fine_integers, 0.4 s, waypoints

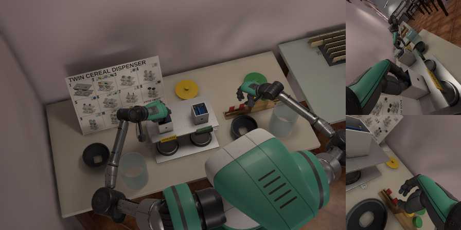R 542 -238 914, 3 6 -100, 93 38 5, 15, tips 15 32 124, 24 61 125, 7 62 125, -10 40 66, -21 39 59. L 518 140 979, 24 -21 -95, -4 97 -23, 0, tips 16 -41 124, 25 -52 126, 6 -53 125, -10 -43 56, -22 -42 51. Base. Camera -319 304 2464, 49 -12 -86, -27 -96 -2
54238,-23838,91428,-17496,-25996,-1011,1480,1513,3175,12416,2392,6133,12508,673,6178,12484,-959,3991,6628,-2128,3937,5947,51783,14041,97900,-1044,28854,-3296,0,1569,-4050,12387,2466,-5234,12560,611,-5346,12469,-994,-4308,5585,-2194,-4217,5070,0,0,0

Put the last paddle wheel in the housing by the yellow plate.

54559,-24718,91691,-17496,-25996,-1010,2068,1513,2725,12416,2392,6633,12508,673,6628,12484,-963,3990,6636,-2104,3927,5901,51745,14041,97854,-1042,28850,-3295,1,1868,-5502,11836,2191,-4419,12217,561,-4698,12170,-1006,-4330,5574,-2159,-4218,5061,51,-47,-2
